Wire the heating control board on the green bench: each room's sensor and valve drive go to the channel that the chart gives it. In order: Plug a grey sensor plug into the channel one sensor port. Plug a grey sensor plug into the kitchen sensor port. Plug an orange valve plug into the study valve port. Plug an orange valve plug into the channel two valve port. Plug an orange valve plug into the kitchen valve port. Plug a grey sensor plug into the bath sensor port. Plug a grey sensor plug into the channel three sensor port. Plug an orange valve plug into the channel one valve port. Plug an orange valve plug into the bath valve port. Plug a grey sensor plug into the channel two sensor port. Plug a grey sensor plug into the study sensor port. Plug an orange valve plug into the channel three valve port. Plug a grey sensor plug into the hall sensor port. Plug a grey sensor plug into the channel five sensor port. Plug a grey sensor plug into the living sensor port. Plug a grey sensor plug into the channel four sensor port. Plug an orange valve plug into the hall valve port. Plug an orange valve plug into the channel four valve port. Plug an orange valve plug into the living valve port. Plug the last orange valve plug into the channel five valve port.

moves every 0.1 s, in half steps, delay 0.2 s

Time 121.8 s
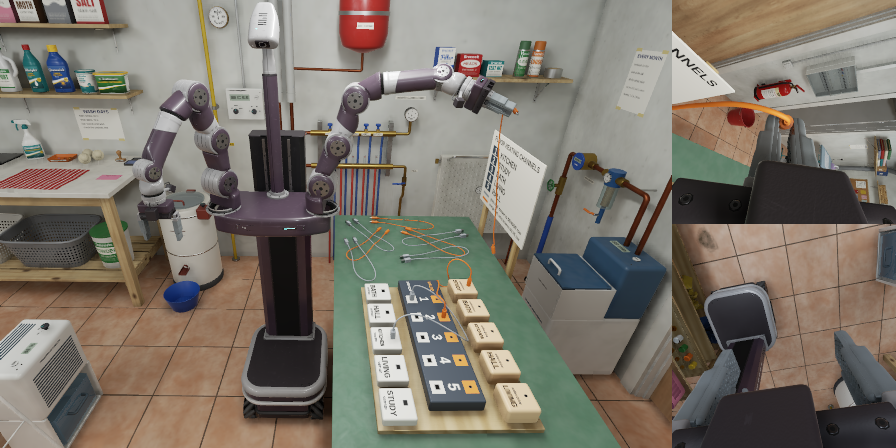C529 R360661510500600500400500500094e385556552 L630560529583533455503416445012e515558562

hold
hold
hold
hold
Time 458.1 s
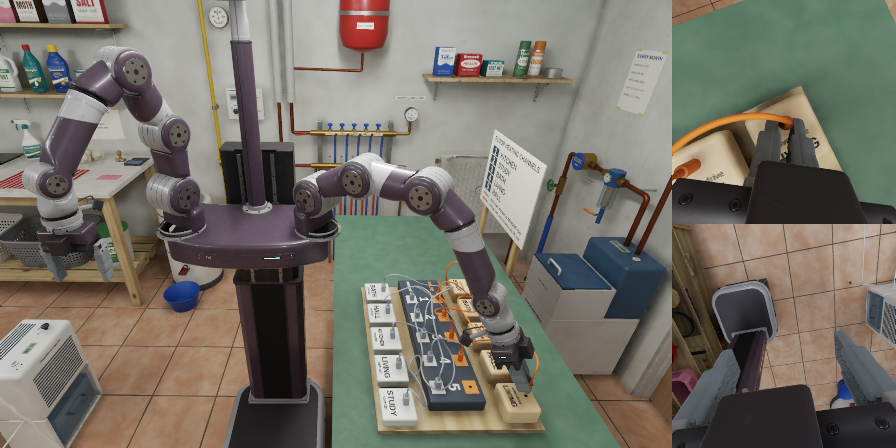C529 R361631416500600500400500498094e386527460 L609686389542586471443500418012e549582431

L498508501e502508499
L498508501e502508499
L497510502
L497512502
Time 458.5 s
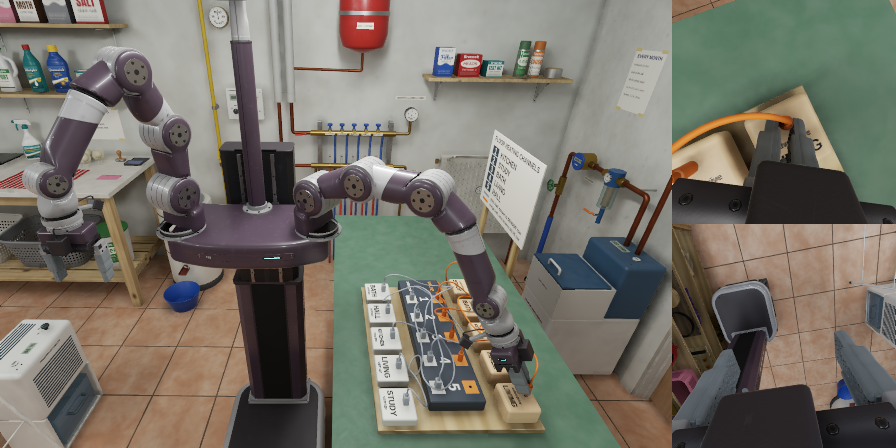C529 R361631416500600500400500498094e386527460 L609688389542586471443500418012e550583431

L497512502
L497514502
L497516502
L497518502
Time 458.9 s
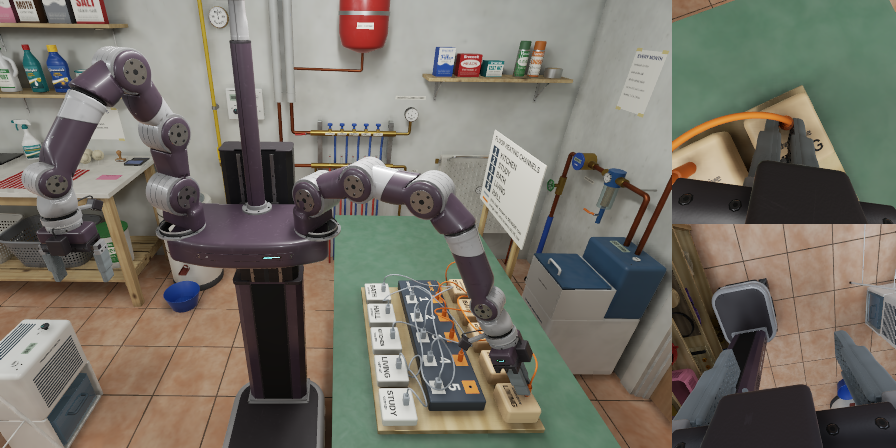C529 R361631416500600500400500498094e386527460 L609688389543585470443500418012e550584430

L495520503
hold
hold
hold
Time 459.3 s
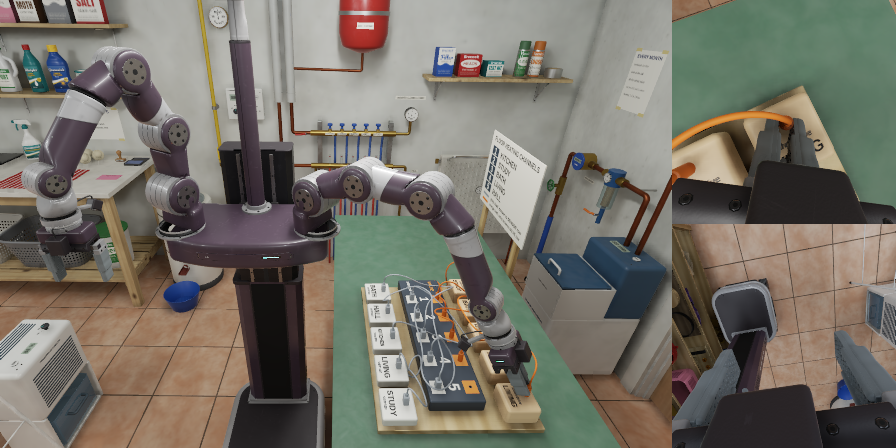C529 R360631416500600500400500498094e386527460 L609689389544585470443500418012e550585430

hold
L497506502
L499500503501500502515
L499498503
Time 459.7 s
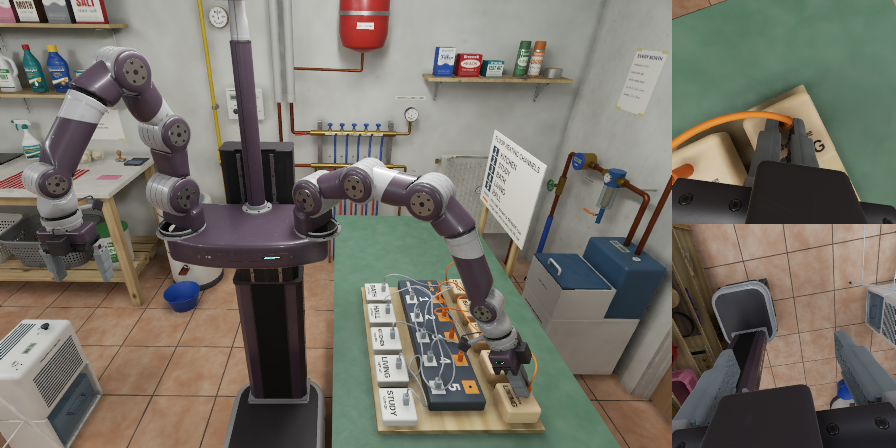C529 R361631416500600500400500498094e386527460 L609690389543585470443500418012e550585430

hold
hold
L495492503498498501500
L485466510495492503500
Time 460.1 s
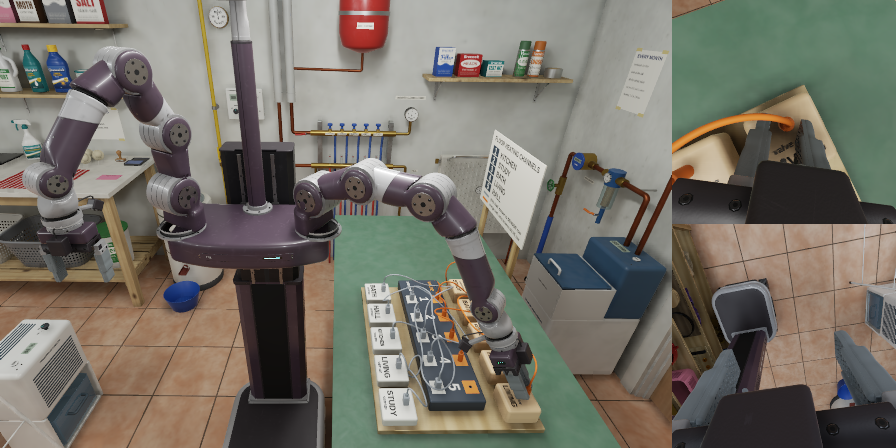C529 R361631416500600500400500498094e386527460 L609690389543585471443500418027e550585430

L474436519489482502500
L474408523482472502500
L481394522475462502500
L492398517469456500500
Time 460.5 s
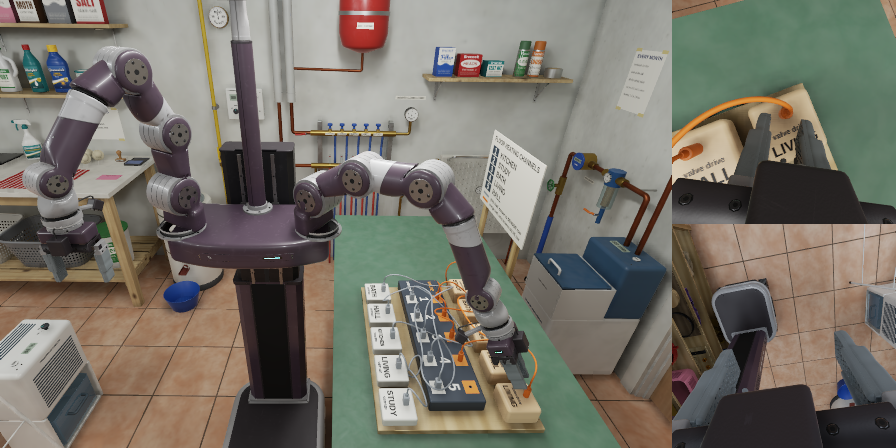C529 R361631416500600500400500498094e386527460 L606681392545584470451495413027e548578432

L499410513466452498500
L503420512465450496500
L506426513465450496500
L507432519465452496500
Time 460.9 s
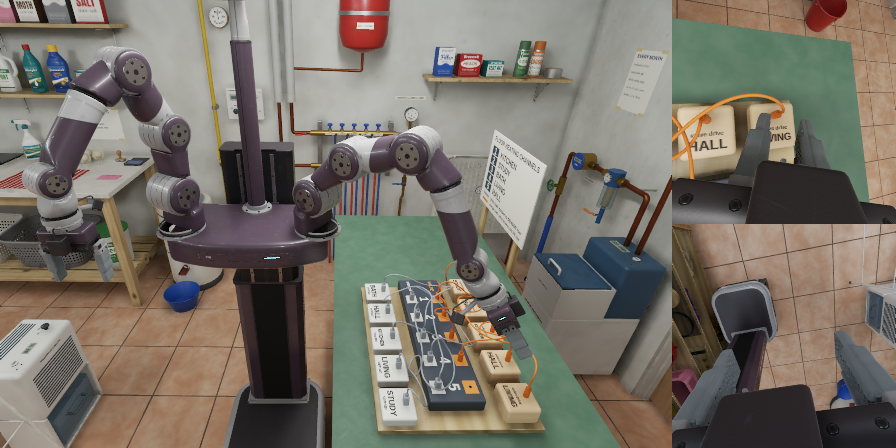C529 R361631416500600500400500498094e386527460 L604663395554578468477477406027e541561436

L506438525465452496500
L509446532466450495500
L512454537468450494500
L513462544468450494500
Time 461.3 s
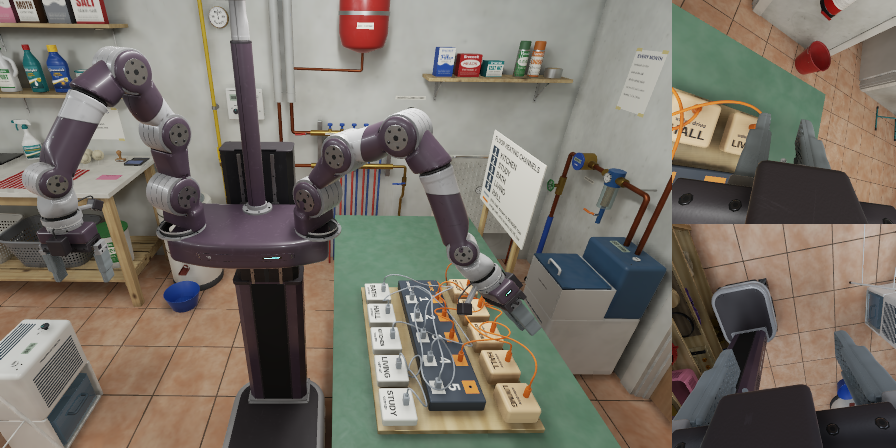C529 R361631416500600500400500498094e386527460 L606648399568567471513450414027e535553439

L512470549469450496500
L512478554471448495500
L514484555470448493500
L515490557471448492500
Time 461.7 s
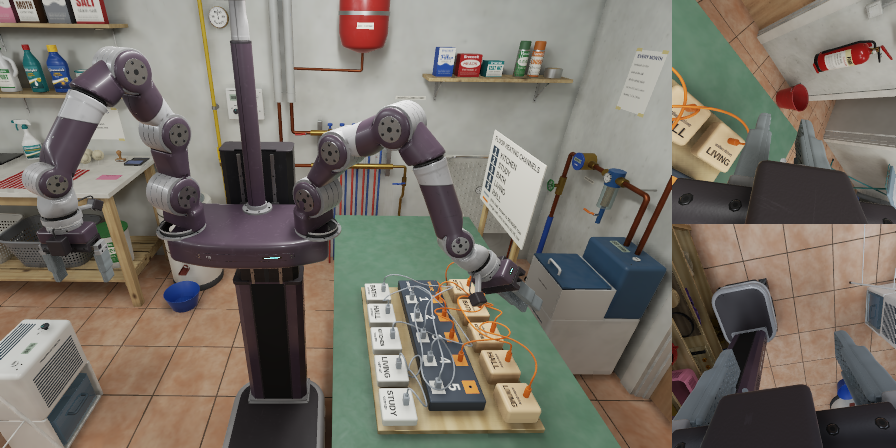C529 R361631416500600500400500498094e386527460 L609640408579560483539432438027e532549441

L513494558473446491500
L511496559472446489500
L510496557473448487500
L512496556474448485500
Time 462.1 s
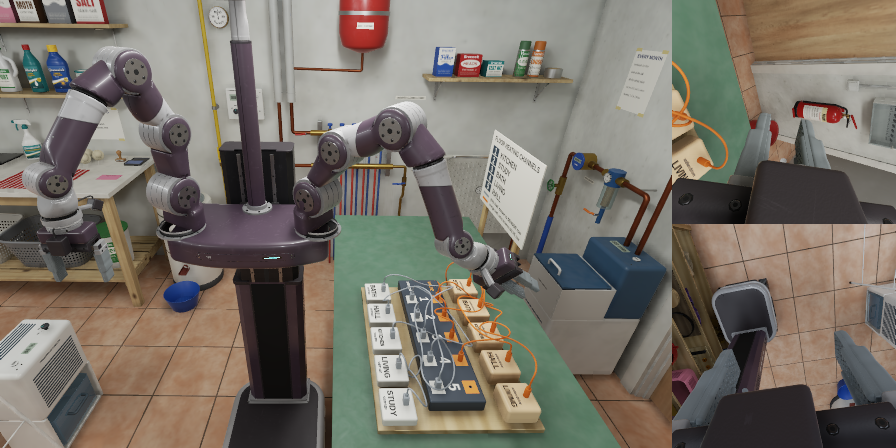C529 R361631416500600500400500498094e386527460 L612639418584554500551421467027e532550441

L510498557473448484500
L510498557475448483500
L507498557477448482500
L506496555477448479500
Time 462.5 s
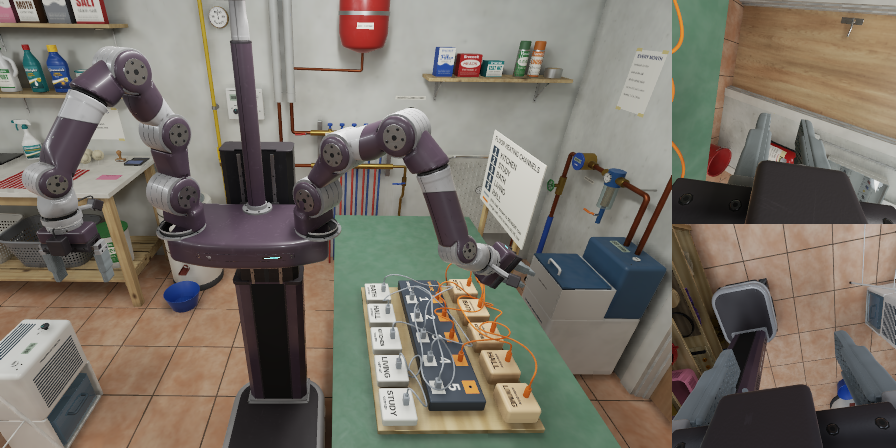C529 R361631416500600500400500498094e386527460 L615638431585547525547412508027e534553440

L506496555476448477500
L506496555476448477500
L505498553478450476500
L504498552479450473500
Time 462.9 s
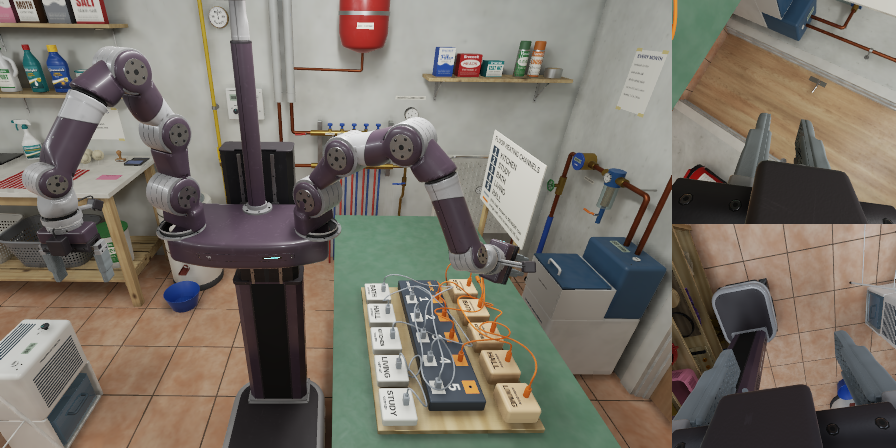C529 R361631416500600500400500498094e386527460 L617638443577542548525411538027e538557438

L504498552479450473500
L504496552479450473500
L503498550480452472500
L501498551480452472500
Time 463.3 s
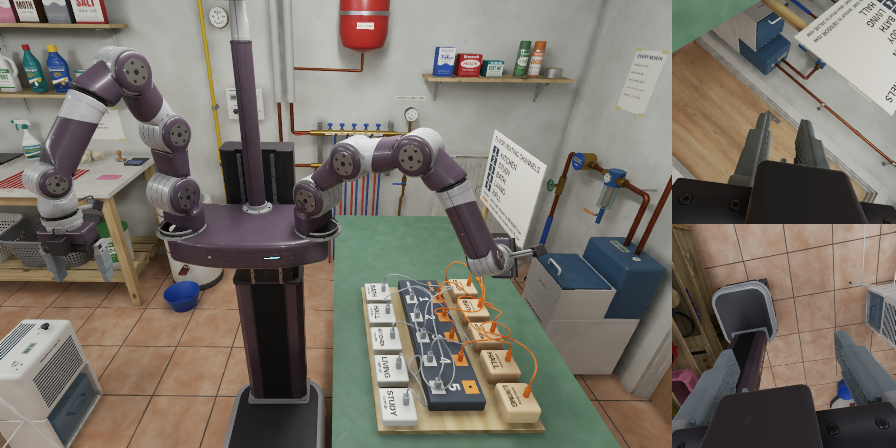C529 R361631416500600500400500498094e386527460 L619638454563539567491417556027e543563438

L501498551480452472500
L501498551482452471500
L500498549482452471500
L500498549482452471500
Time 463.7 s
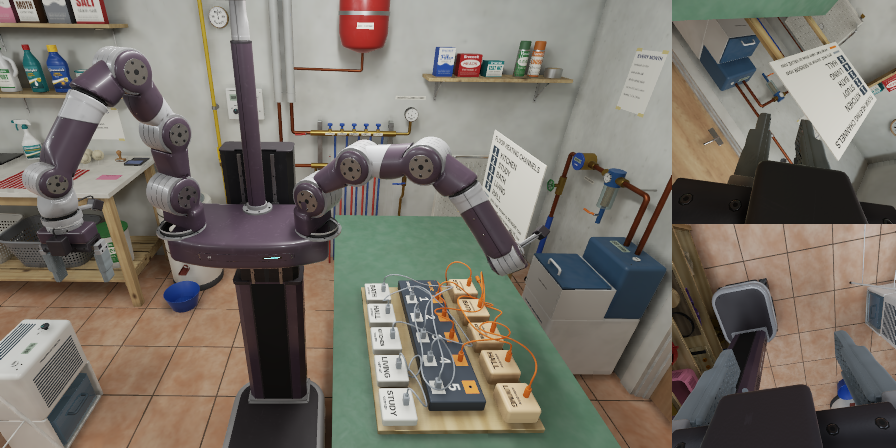C529 R361631416500600500400500498094e386527460 L620638464544539581455432557027e548568440

L501500551482452471500
L504500554482452471500
L504500554483452468500
L503500557483452468500
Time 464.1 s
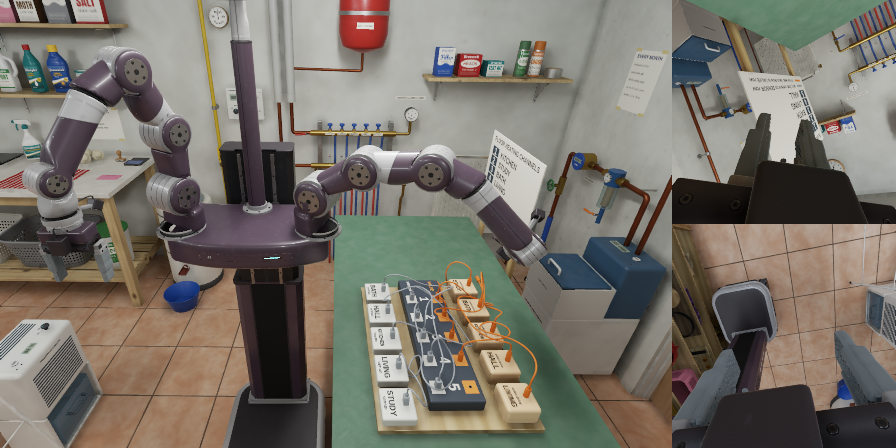C529 R361631416500600500400500498094e386527460 L620638473525543587427449546027e554574445

L505502561484454470500
L509504567484454470500
L511508574484454467500
L513520577488460470500
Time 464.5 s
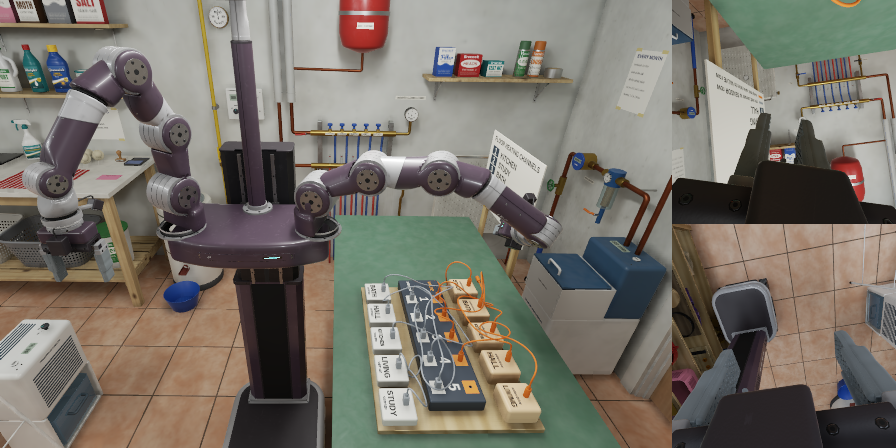C529 R361631416500600500400500498094e386527460 L622639487502552585405475517027e560580452

L515532576490468473500
L513540565494478480500
L510538550498486485500
L505524527
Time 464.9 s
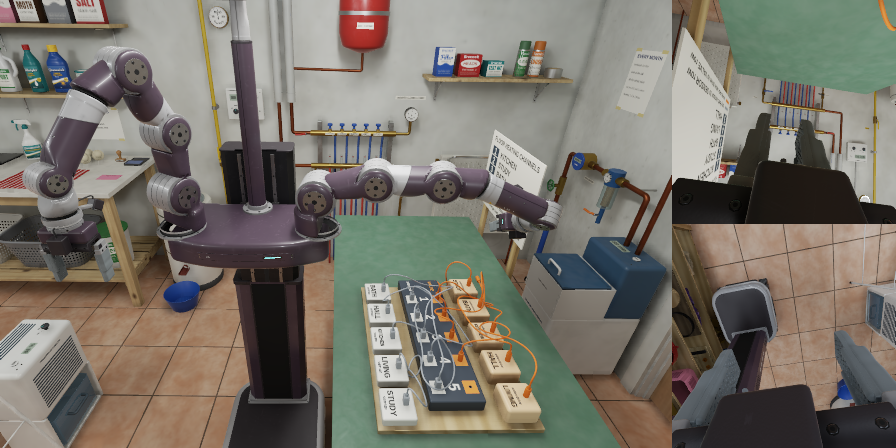C529 R361631416500600500400500498094e386527460 L626644502490561579400496491027e565590463

L501508509
hold
hold
hold
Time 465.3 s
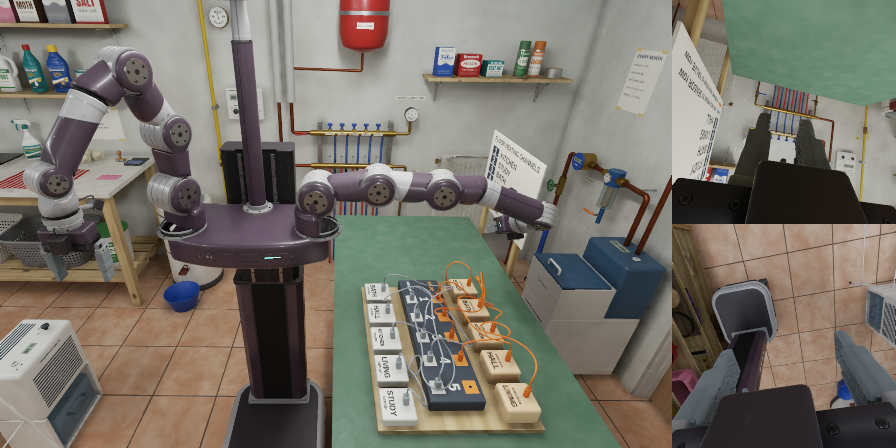C529 R361631416500600500400500498094e386527460 L627649508490562578401501486027e567597467

L497498499
R498502501 L497500499
R497512499e500510500 L497508499e503506501
R497524499e500524500 L496522500e503520501
R497536499e500534500 L496534500e501536502
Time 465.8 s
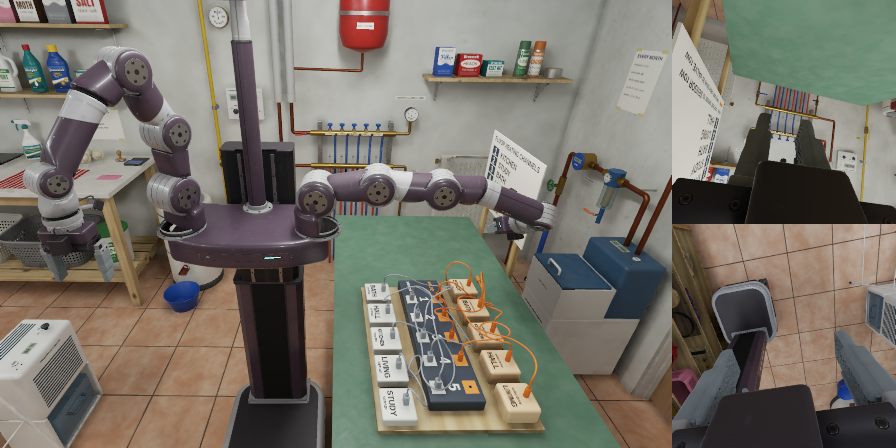C529 R361631416500600500400500498094e386527460 L627649507490562578401501487027e567597467

R498546501e498538497 L498542501e501546502
R498546501e497538495 L497544499e503546501
R497538499e499536498 L497538499e500540500
R497532499e501536502 L497532499e500536500
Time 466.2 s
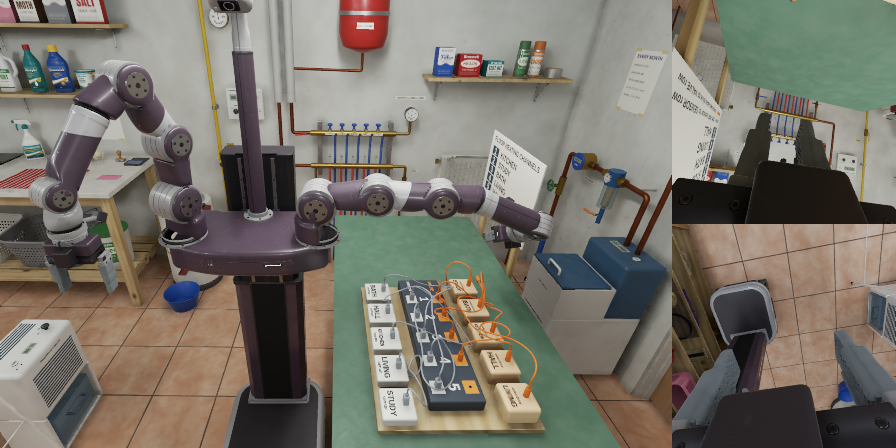C529 R361639416500600500400500498094e385533459 L627658508490562578401500487027e567603467

R497536499e501536502 L498532501e501538502
R498538501e500536500 L497534502e501540502
R498536501e500536500 L496534500e500538500
R497534499e501536502 L497534499e500536500
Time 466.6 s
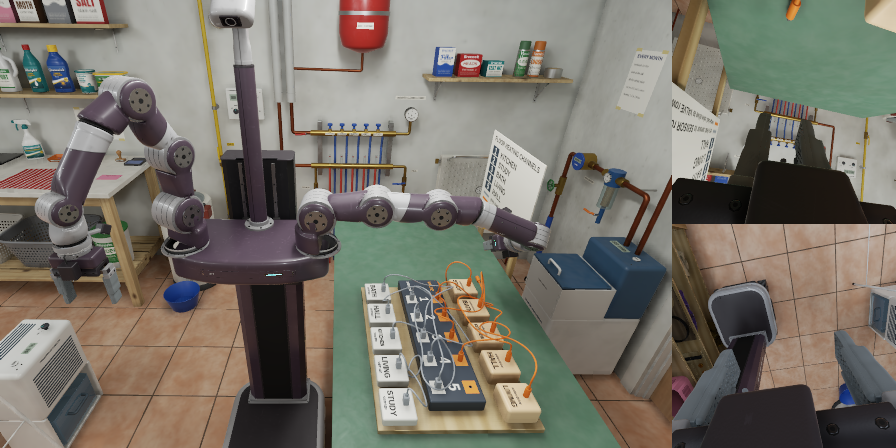C529 R361646416500600500400500498094e385541459 L627665507490562578401501487027e567611467

R497536499e501536502 L497534499e502538499
R498536501e501536502 L497534499e501538502
R498534501e501536502 L497532499e500538500
R497534499e501536502 L497532499e500538500
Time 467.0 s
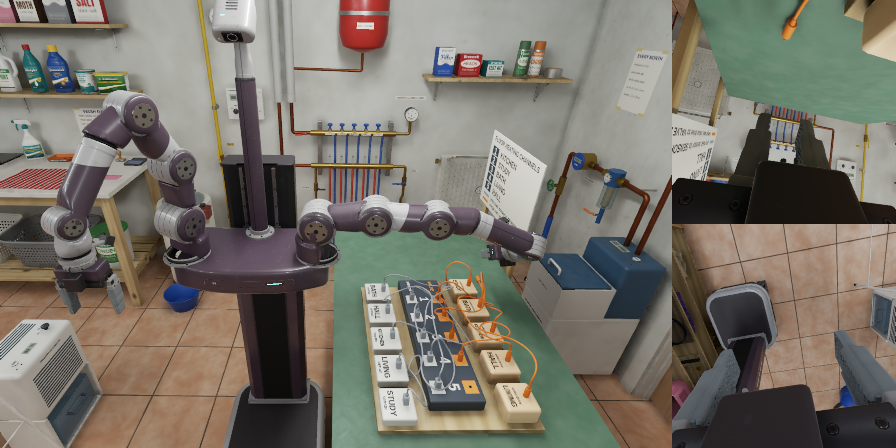C529 R361655416500600500400500498094e385549459 L627673508490562578401501487027e567619467

R497536499e501536502 L498532501e501538502
R497536499e501536502 L498534501e501538502
R498536501e501536502 L497536499e501538502
R498534501e501534502 L497532499e500536500
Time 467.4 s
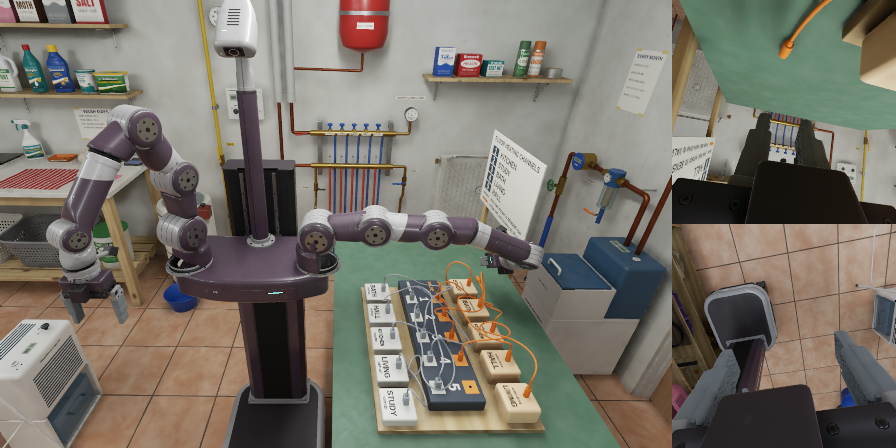C529 R361663416500600500400500498094e385557459 L627681508490562578401501487027e567626467

R497534499e501534502 L497530499e500536500
R497532499e502534503 L498528501e501534502
R497524499e505532508 L498522501e501528502
Re504520507 L497510502e500518500
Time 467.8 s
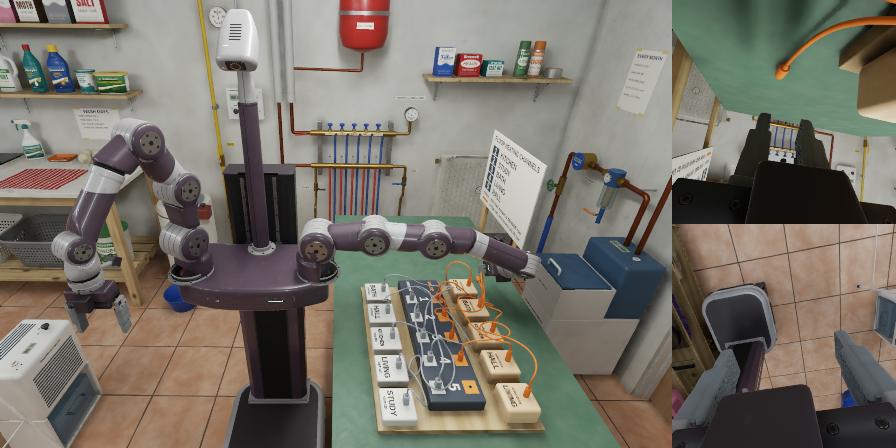C529 R361669416500600500400500498094e385564459 L627687507490562578401501487027e567634467

R498502501 L497500499e498508501
Le499504498
hold
hold
